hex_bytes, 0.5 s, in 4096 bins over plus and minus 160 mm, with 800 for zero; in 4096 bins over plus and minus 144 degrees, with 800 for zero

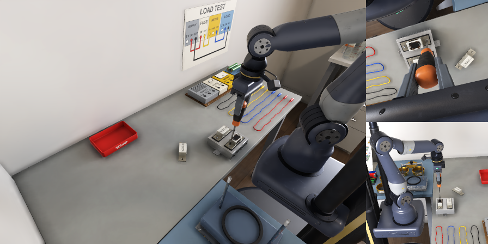R 211 413 554, -2 100 0, -68 -1 -73, 29. Base. Camera 637, 3 65 76, 100 -5 0

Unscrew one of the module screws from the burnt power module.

7FF7FB8048067FAB65FFF800800800
